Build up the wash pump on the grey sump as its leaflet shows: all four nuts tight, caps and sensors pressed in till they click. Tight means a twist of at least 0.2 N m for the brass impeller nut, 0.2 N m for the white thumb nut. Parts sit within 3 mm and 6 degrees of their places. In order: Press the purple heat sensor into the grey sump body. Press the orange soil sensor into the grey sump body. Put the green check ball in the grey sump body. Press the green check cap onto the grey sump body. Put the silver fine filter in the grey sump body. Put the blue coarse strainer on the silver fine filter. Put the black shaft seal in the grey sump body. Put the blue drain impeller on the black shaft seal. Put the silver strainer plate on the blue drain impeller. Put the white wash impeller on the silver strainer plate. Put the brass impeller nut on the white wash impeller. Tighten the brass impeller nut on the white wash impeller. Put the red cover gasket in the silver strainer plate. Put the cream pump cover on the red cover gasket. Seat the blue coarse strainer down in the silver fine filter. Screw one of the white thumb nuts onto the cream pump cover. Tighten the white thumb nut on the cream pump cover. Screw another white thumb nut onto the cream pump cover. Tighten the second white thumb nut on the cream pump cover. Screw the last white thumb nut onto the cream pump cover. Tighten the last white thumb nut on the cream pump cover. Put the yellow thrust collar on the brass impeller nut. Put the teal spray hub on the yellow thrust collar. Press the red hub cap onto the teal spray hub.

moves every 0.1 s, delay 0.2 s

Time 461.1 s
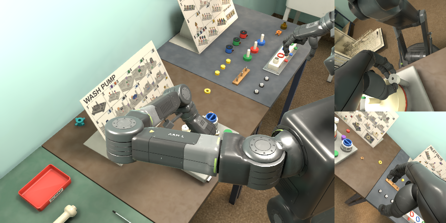C547 R622697508500600500410500544062t515509624i524585626m506585625r490540566l478539560e709681473 L533746437500600500411500546016t515469624i524436626m506439625r490460562l479461556e477673389

L499499498500513500500r500499497l500500498
L499499498500515500500t504473489i498516494m500512494l500499498
L499499498500512500500t503472488r500499497l500499498
L499499497500507500500r500499498l500499498
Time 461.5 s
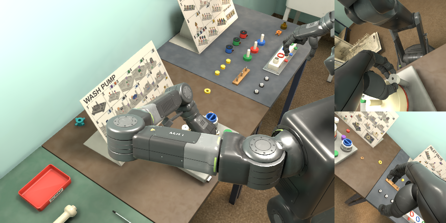C547 R622697508500600500410500544062t515509624i524585626m506585625r490540566l478539560e710681473 L533745437500600500417500556016t516468624i524436626m506439625r490459559l479460554e478673392

Lt500473489i497517494e500497501
hold
L498499497r499499499l500499499
hold
